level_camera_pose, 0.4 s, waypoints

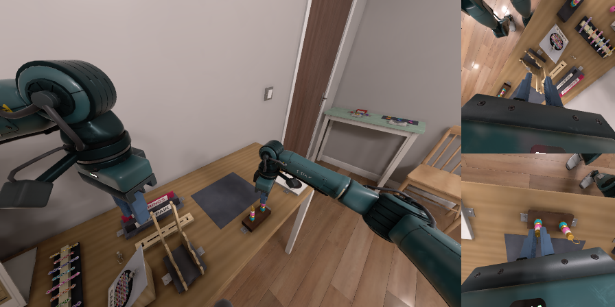R 127 449 411, 0 100 1, -49 1 -87, 11. L -175 238 186, 0 100 1, -91 -1 42, 26. Base. Camera 541, 0 52 86, 100 0 0
R532612353500600501451501413011 L456560296500600501409499542026 B500500500

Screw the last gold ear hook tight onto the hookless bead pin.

R532612353500600500451500413028
